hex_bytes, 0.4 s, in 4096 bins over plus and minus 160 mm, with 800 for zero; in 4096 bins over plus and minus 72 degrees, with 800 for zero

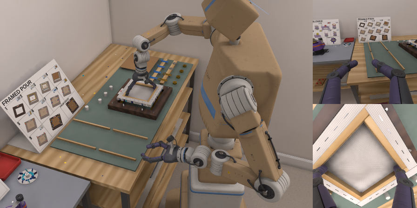R -89 1071 1499, -7 100 2, -90 -6 -43, 126, tips 0 -91 130, 0 79 144. L -34 968 944, -88 27 39, 40 0 92, 34, tips 0 25 146, 0 -25 146. Base. Camera 1937, 0 61 79, 100 -1 0

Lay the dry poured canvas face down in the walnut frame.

7F07DC87A8097F67FF000800800800800800800800800800800800800BA7800800800800800800800800800
